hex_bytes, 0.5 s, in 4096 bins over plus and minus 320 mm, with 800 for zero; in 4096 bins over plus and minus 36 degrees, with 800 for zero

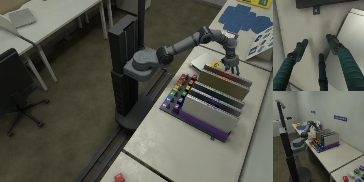R 750 1144 981, 31 87 -39, -95 25 -20, 60. Base. Camera 1192, 0 79 61, 100 0 0

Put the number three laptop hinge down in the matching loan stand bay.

67B8037508CB79169B8888008007FD
